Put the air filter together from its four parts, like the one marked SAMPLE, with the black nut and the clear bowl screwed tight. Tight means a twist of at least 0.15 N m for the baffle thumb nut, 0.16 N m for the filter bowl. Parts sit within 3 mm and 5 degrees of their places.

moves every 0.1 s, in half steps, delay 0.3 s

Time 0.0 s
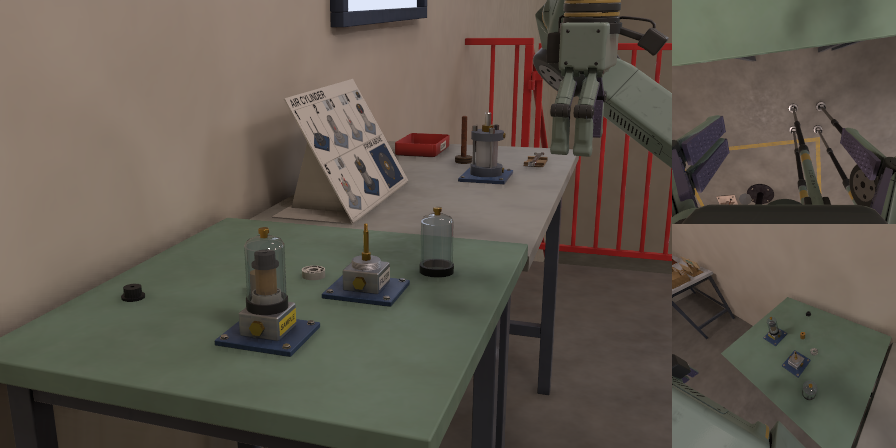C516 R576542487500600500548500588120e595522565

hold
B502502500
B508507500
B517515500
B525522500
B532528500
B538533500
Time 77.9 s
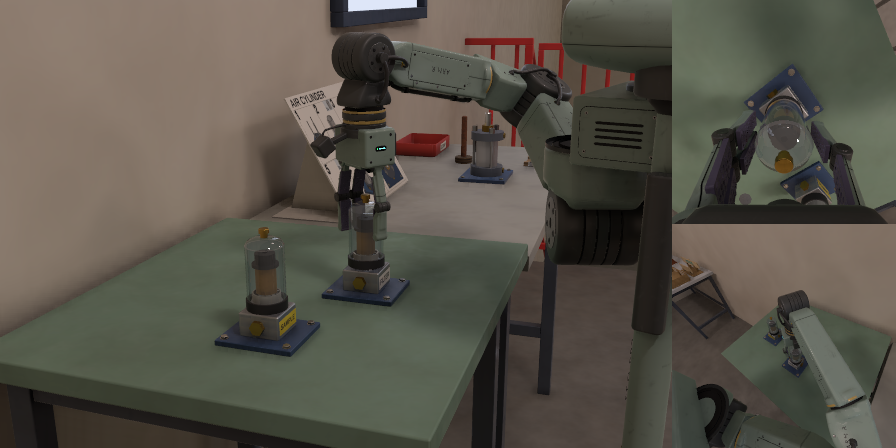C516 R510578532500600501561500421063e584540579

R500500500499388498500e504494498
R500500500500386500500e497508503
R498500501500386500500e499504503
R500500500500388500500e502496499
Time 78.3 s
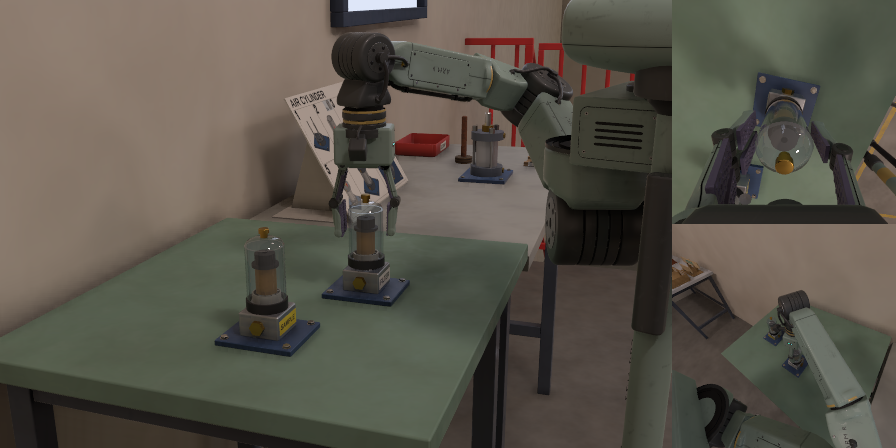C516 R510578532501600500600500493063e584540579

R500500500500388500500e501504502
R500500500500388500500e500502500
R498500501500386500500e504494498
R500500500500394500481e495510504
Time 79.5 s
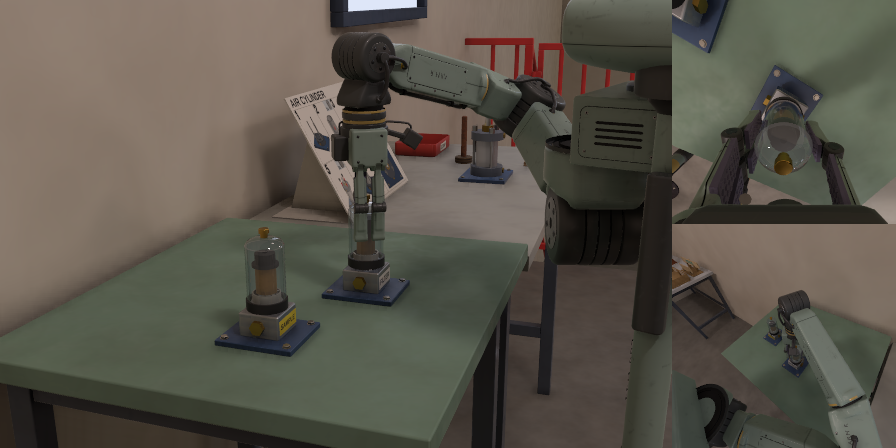C516 R510578532500600500485500599051e582544581

R501500502500594500500e531444480
R501500502500616500500
R503500501499620498500e523448477
R502500499499620498500e513468485
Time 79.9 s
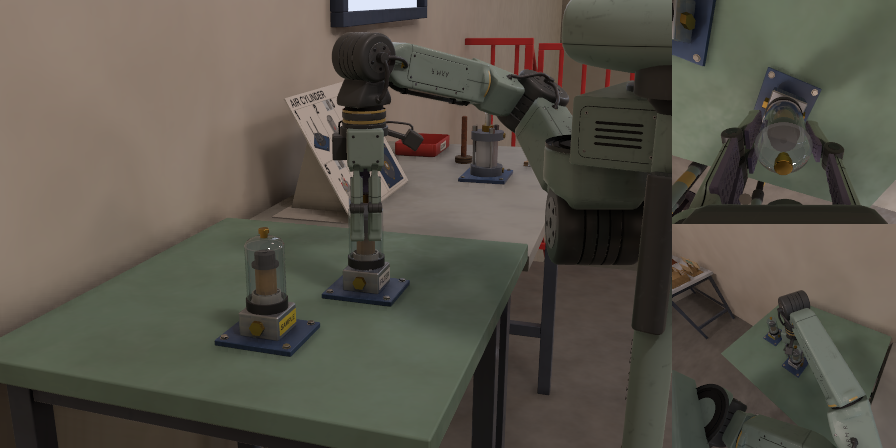C516 R510578532500600500509500600051e583542580

R502500499500622500500e506486493
R500500500502618499500e498500501
R500500500500616500500e496502500
R499500498500620500500e497500499
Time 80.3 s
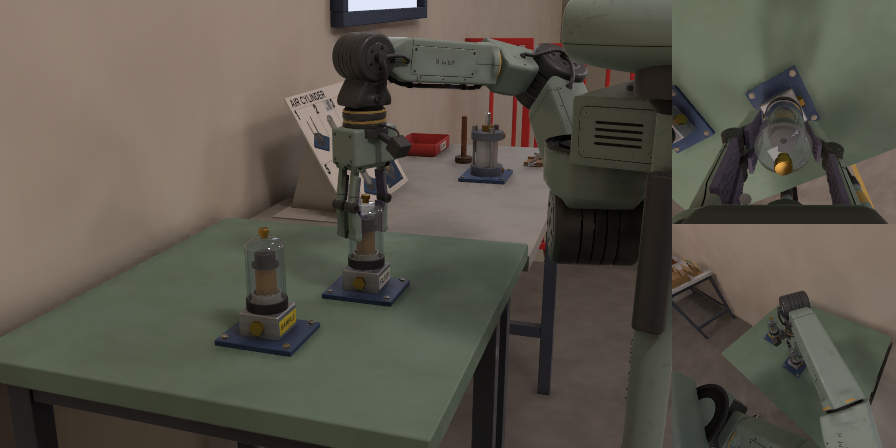C516 R510579532500600500584500555051e589531576

R499500498500618500500e496500500
R499500498499618498500e497496499
R497500499499616498500e497498499
R497500499500618500500e494506502
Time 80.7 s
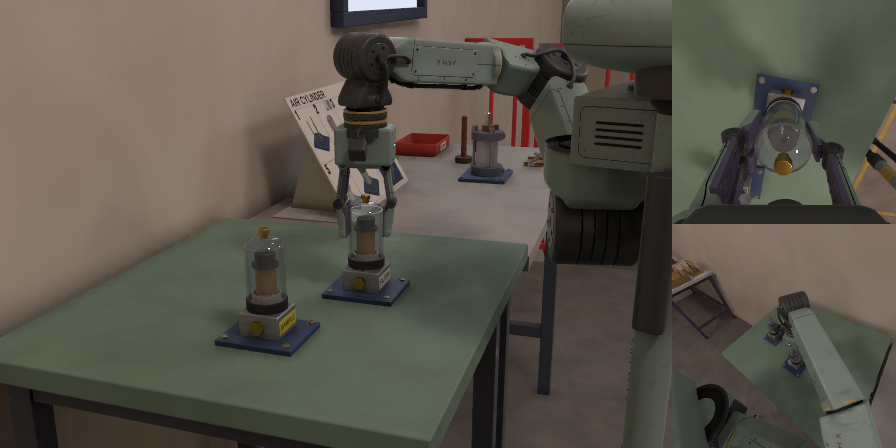C516 R511579532500600500595500469051e589532576

R497500499500616500500e497498499
R497500499500618500500e499494498
R496500500500616500500e496500502
R496500502500616500500e494506502
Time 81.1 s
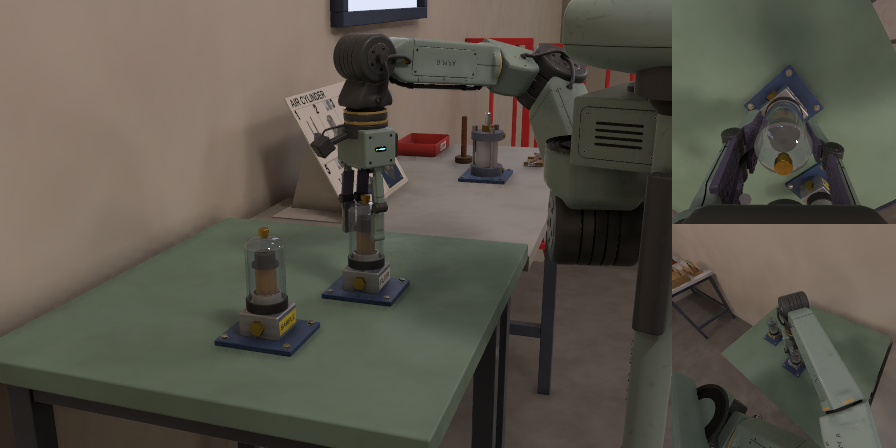C516 R511579532500600500536500407051e589532576

R496500502500616500500e496504502
R496500502500618500500e498502501
R496500502500616500500e501494497
R497500503500616500500e501496497
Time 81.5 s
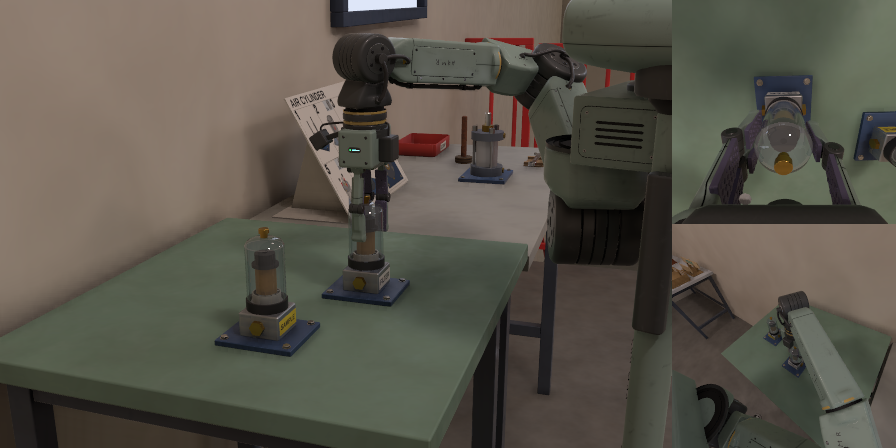C516 R511579532500600500451500413051e588532576

R497500503502616499500e496502502
R497500503502620499500e498500501
R497500503502612499500e501492497
R499500503502570499500
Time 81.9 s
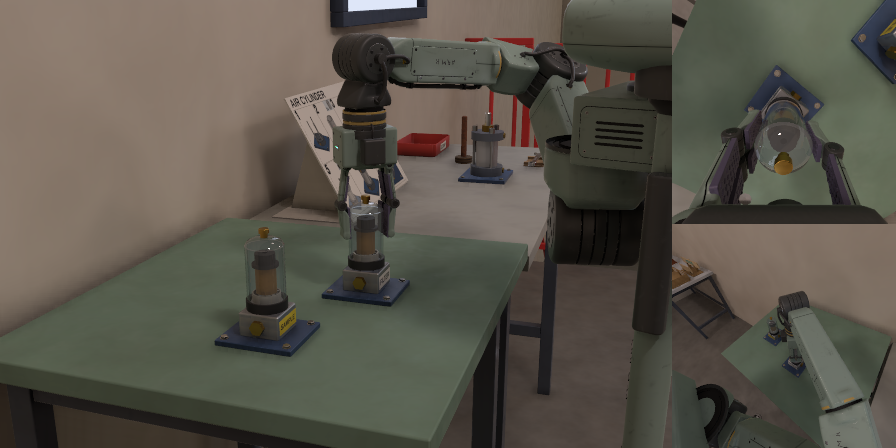C516 R510579532500600500402500482051e588531576

hold
hold
hold
R499500503500488500514
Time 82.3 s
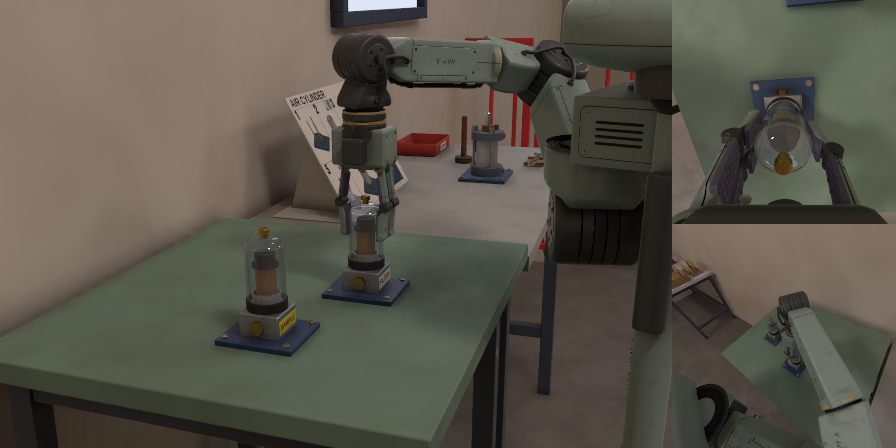C516 R510579532500600500411500545051e589530575

R499500503500472500512
R499500503502440499500e481536517
R500500500502410499500
R500500500500396500500
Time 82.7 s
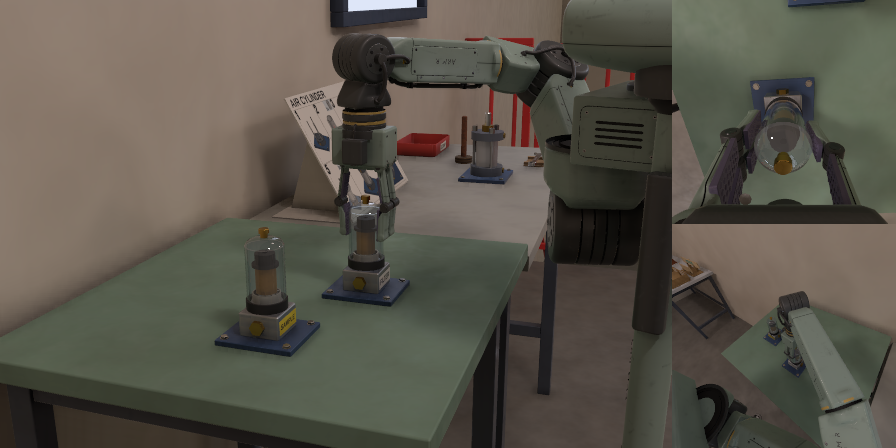C516 R510579532500600500408500540054e589530575

R500500500500394500500e487526510
R502500499500394500500e499496498
R502500499500396500500e497500499
R499502498500396500500e496504502
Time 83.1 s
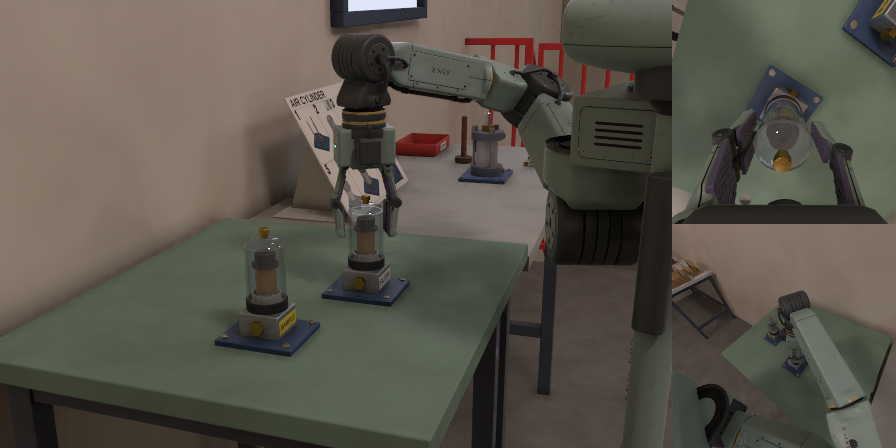C516 R510579532500600500403500474063e584540579

R500502500500394500500e501494497
R500500500500396500500e500500500
R500498500500396500500e498504501
R500500500500394500500e501494497
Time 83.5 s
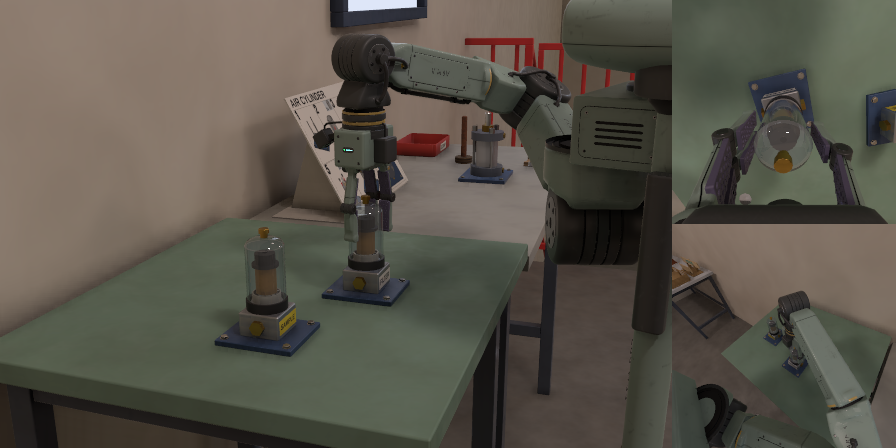C516 R510579532500600500451500413063e584541580

R502500499500394500500e506492498
R502500499500394500500e500502500
R500500500500396500500e500502500
R498500501500394500500e502496499
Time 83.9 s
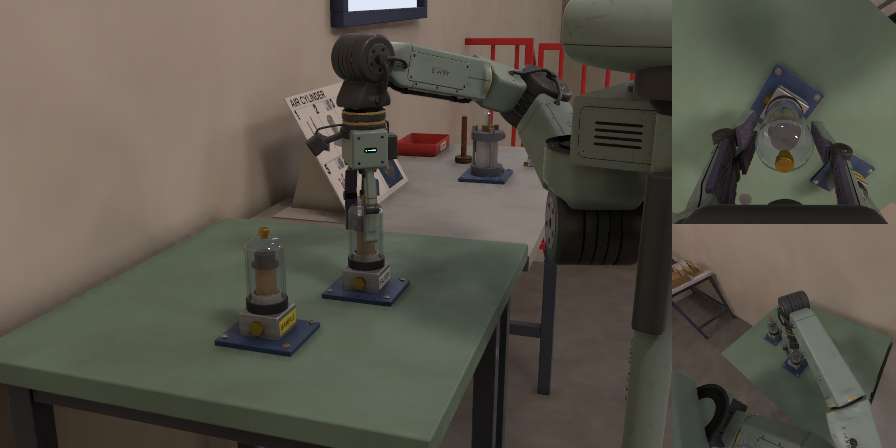C516 R510579532500600501529500404063e584540579

R501500502500400500481e498502501
R501500502500426500500
R500500500500458500500e500500500
R500500500500484500500
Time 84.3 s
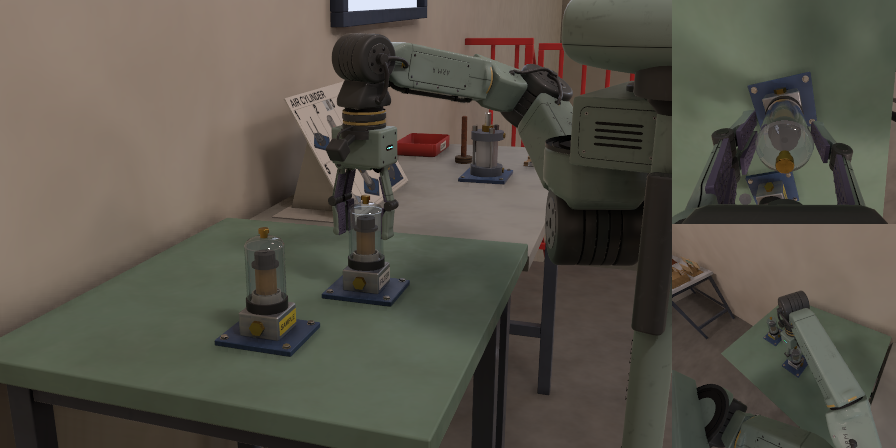C516 R510579532500600501588500452063e584540579

R500500500500496500500
hold
R500500500500500500492
hold
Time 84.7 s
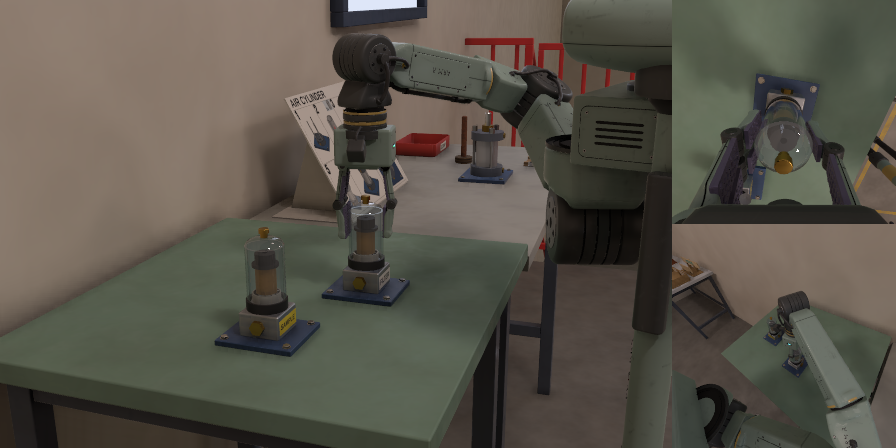C516 R511579532500600500598500479051e584541580

hold
R498500501500546500500
R498500501500592500500
R498500501500608500500
R498500501502610499500e514462483
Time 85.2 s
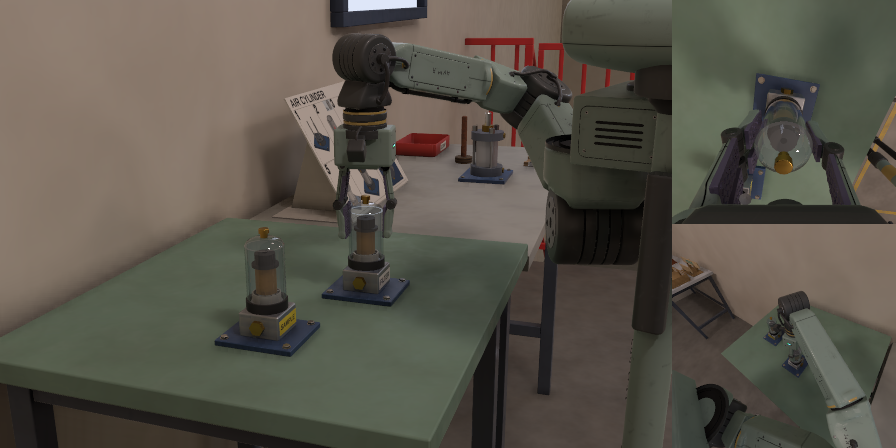C516 R511579532500600500597500475051e584541580

R498500501502612499500e500490496
R498500501500610500500e496504502
R498500501500608500500e500500500
R498500501500608500500e499498498
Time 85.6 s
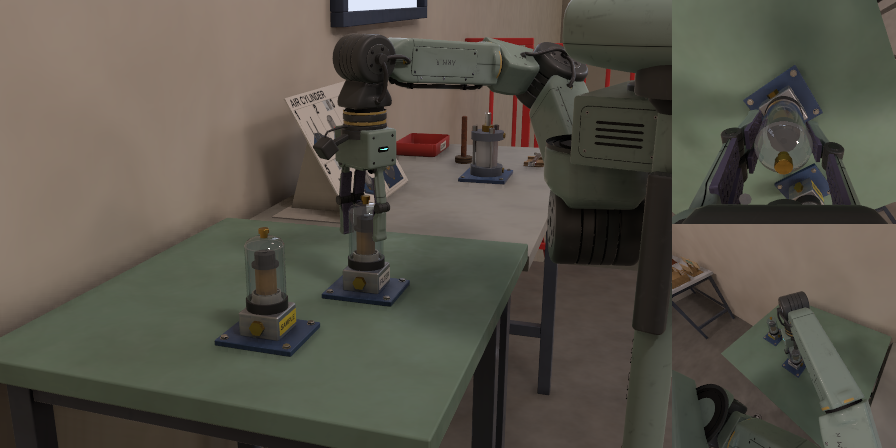C516 R511579532500600500558500418051e589531576

R498500501500610500500e498504501
R498500501500610500500e497506503
R498500501500608500500e498502501
R498500501502606499500e498500501
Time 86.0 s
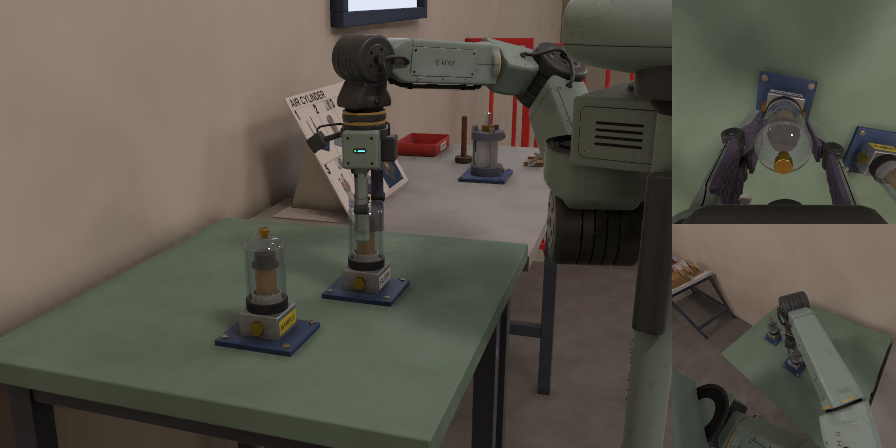C516 R510579532500600500470500405051e588531576

R498500501502588499500e501492497
R498500501502570499500e496502502
R498500501502558499500
R499500503500552500500e497500499
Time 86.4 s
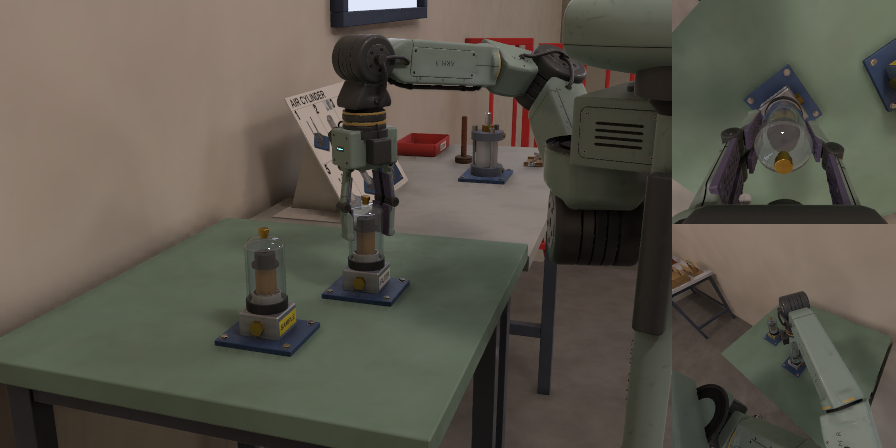C516 R510579532500600500411500455051e588532576

R499500503500550500500e493510505
R498500501500546500500
R498500501500538500500
R497500499500534500500e506486493
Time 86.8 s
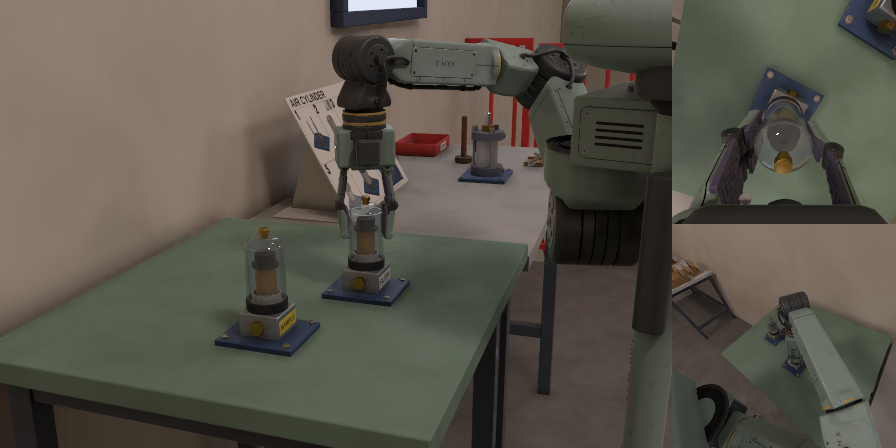C516 R510579532500600500400500496051e588532576

R497500499500526500500e499498498
R498500501500520500500e499504503
R498500501501512502500
hold
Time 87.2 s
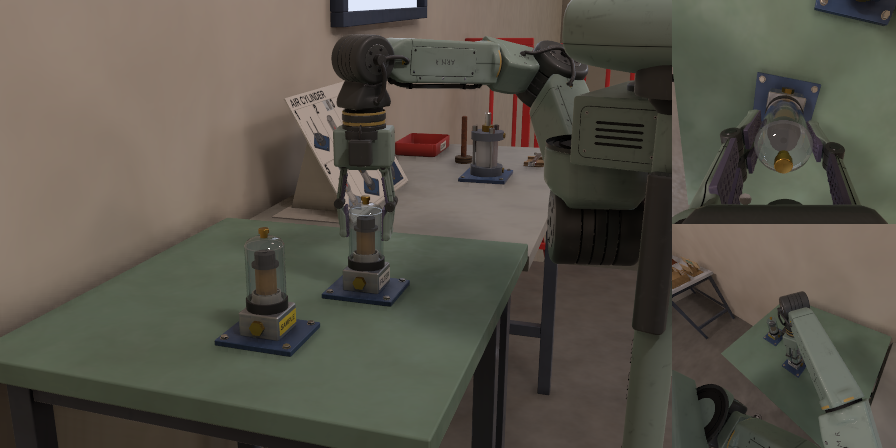C516 R510579532501600500402501521052e589530575

hold
R498500501500502500516
hold
hold
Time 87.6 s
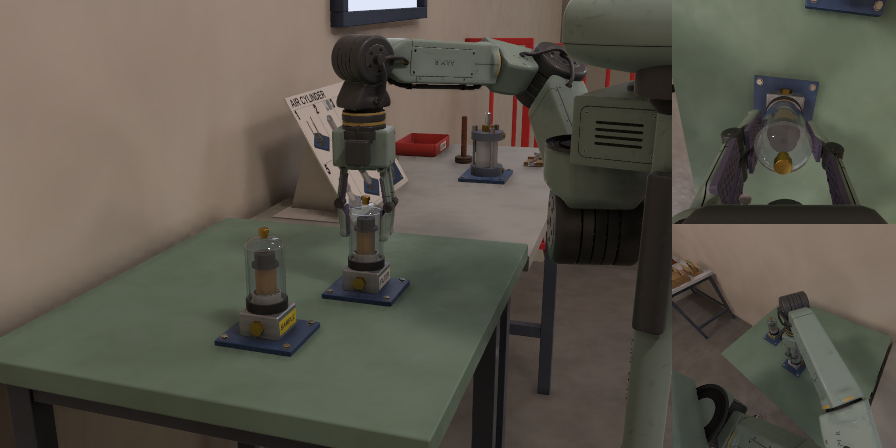C516 R510579532500600500404500527051e588531576

hold
hold
hold
hold
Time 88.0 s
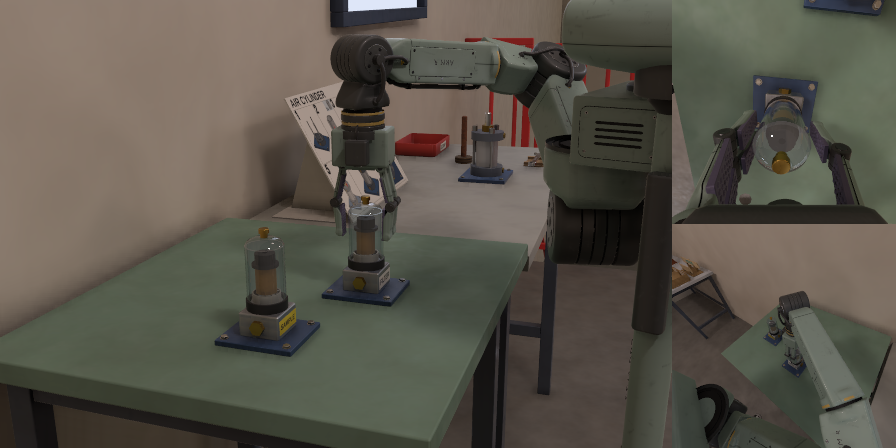C516 R510579532500600500404500528065e588531576

hold
R500482500500500500511
R500460500
R500436500e498480490
R500424500e494476487
R500424500e494472485
